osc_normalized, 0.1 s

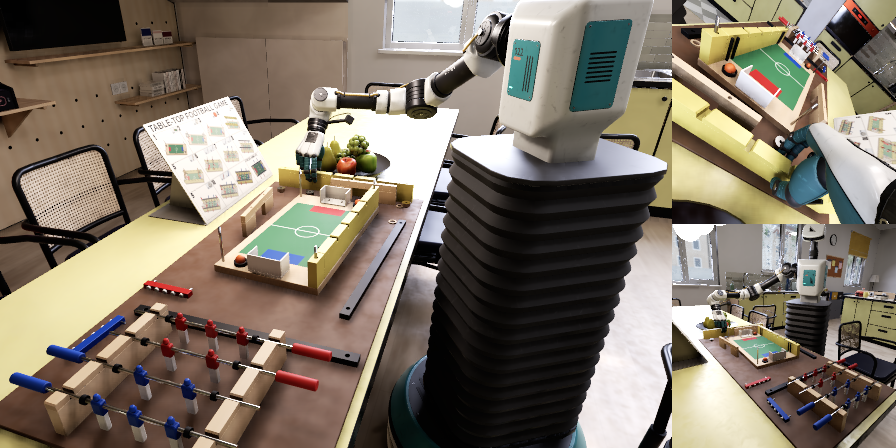R 416 -499 803, 0 0 -100, 53 85 0, 25, tips 15 27 124, 24 68 125, 6 65 126, -10 41 66, -21 39 60. Base. Camera 636 799 1286, -19 -87 -45, -98 22 0

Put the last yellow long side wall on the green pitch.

[0.000, 0.000, 0.000, 0.000, 0.000, 0.000, 0.66, 0.000, 0.007, 0.000, 0.000, -0.007, 0.000, 0.000, -0.010, -0.006, 0.000, 0.000, 0.000, 0.000, 0.000, 0.000, 0.000, 0.000, 0.000]
